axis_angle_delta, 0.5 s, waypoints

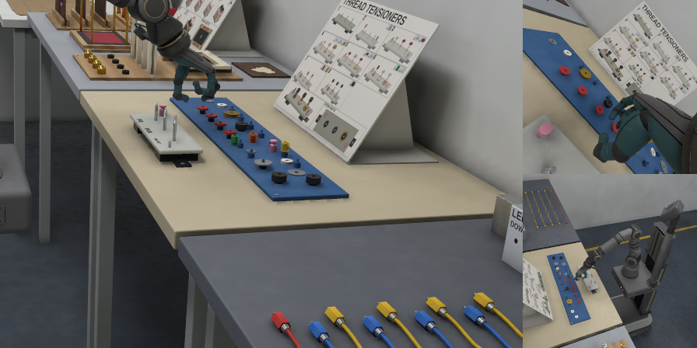R 497 48 68, 0 0 -100, 100 6 0, 15, tips 14 20 91, 16 58 91, 5 37 61. Base. Camera 35 -1536 470, 34 89 -31, 94 -33 8

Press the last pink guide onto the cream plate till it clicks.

position: 11.8 -13.9 -0.7; rotation: -0.05 0.02 -1.00 8.4; gripper: 1.5; thumb: 0.0 -0.1 0.1; index: -0.2 0.0 0.0; middle: 0.0 0.0 0.1
base: 0.0 0.0 0.0
